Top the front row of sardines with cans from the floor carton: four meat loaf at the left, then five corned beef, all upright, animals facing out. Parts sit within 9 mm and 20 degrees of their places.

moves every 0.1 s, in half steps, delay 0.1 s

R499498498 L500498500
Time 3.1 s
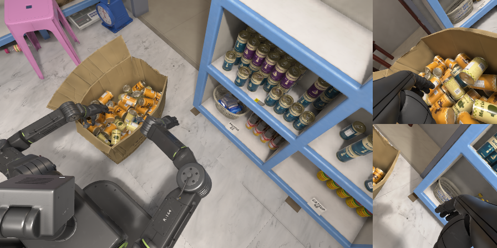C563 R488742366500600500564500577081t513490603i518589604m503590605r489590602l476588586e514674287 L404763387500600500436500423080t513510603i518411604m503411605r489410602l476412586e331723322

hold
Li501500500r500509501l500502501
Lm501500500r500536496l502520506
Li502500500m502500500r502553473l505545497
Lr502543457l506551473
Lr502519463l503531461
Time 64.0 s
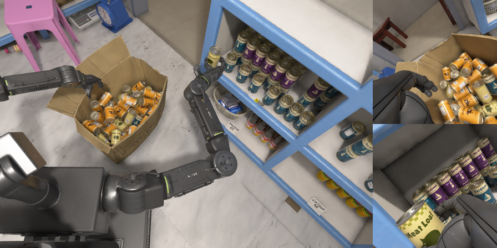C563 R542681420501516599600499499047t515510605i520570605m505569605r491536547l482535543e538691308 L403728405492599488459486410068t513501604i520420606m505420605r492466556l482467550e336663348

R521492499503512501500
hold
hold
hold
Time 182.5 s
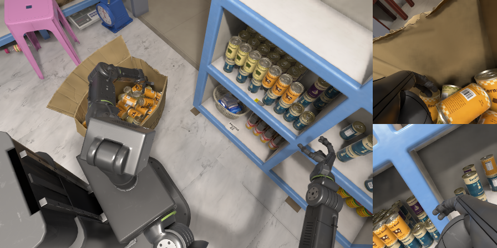C563 R614669320472534590596500529072t513497604i520581605m506581605r492534555l482533550e566659209 L450799461497599483492483402065t513499605i520422605m505422605r492466556l483467550e422698401

L498540494t500496500i500505500m500505500
L500526496t500496500i500505500m500505500
Lt500496500i500505500m500505500
L499502498t500496500i500505500m500505500
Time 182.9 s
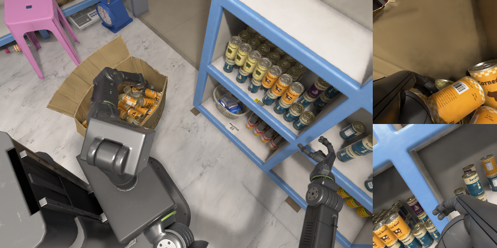C563 R614669320472534590596500529072t513497604i520581605m506581605r492534555l482533550e566659209 L450805461497599483492483402053t513494605i520428605m505429605r492466556l483467550e425703400

Lt500496500i499500500m500505500
Lt500501500i499500500m500501500
Lt500488499i499507500m500506499r500500499l500500499
Lt501475496i499514499m500512497r500500497l500500498
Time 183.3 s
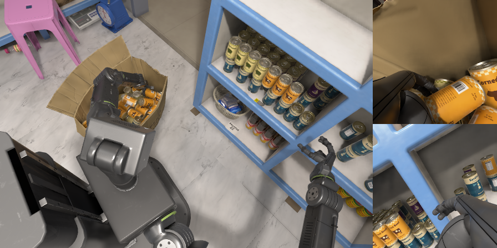C563 R614669320472534590596500529072t513497604i520581605m506581605r492534555l482533550e566660209 L450805461497599484492483402050t513493605i519429605m505430606r492466555l482467550e424703400

Lt502465492i499519497m499517495
Ll500500498
L500496500t502465491i499520497m499519495r500500498l500500498
L499482503m500518495r500500498
L500464504r500500498l501500498
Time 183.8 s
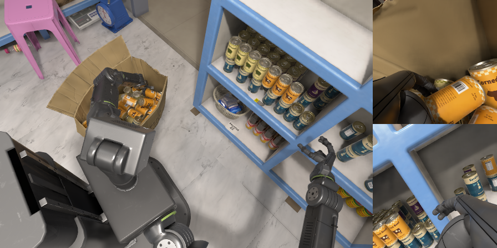C563 R614669320472534590596500529072t513497604i520581605m506581605r492534555l482533550e566660209 L450805461497599484492483402047t513491605i520430605m505432605r492466552l482467547e424702400

L500446507
L503428508r500500498l500499498
L503390508
L500354504501500497500
